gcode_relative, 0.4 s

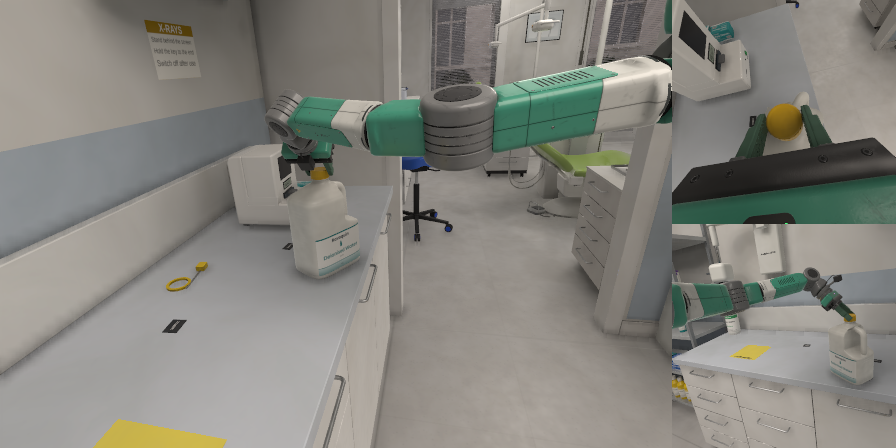R 651 -213 1170, -1 -72 -70, -100 1 0, 47. Base. Camera 374 656 1399, 25 -89 -38, -97 -24 -8

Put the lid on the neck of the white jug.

G91 G1 X0.0 Y0.6 Z-0.1 A0.0 B-0.1 C-2.6 S65.5
